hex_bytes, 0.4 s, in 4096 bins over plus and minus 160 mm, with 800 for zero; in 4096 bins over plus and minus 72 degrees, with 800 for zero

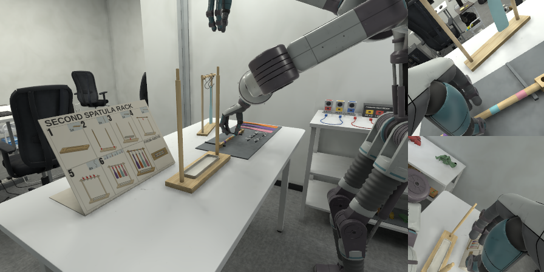R 62 -126 981, 1 100 -1, -51 0 -86, 29, tips 21 33 153, 33 83 154, 9 83 154. L 149 364 1222, 1 100 0, 86 0 -50, 24, tips 21 -35 153, 30 -80 154, 5 -80 154. Base. Camera 420, 0 30 95, 100 1 0

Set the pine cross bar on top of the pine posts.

800800800800800800C098008008008008008008008008007F87F38717F97F380ECC7800800800800800800800800800800800800
